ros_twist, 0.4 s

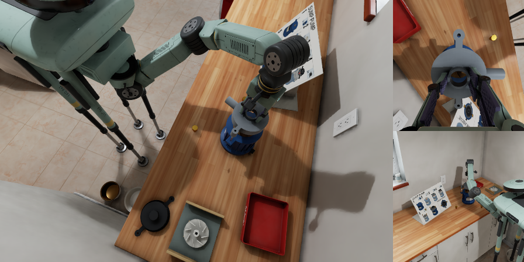R 751 41 250, 0 0 -100, -96 29 0, 45. Base. Camera 723 -331 798, -18 37 -91, 88 47 2

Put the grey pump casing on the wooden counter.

twist: {linear: {x: -0.065, y: -0.096, z: 0.006}, angular: {x: 0.00, y: 0.00, z: 0.00}}
gripper: {position: 0.036}
cmd_vel: {linear: {x: 0.000, y: 0.000}, angular: {z: 0.000}}
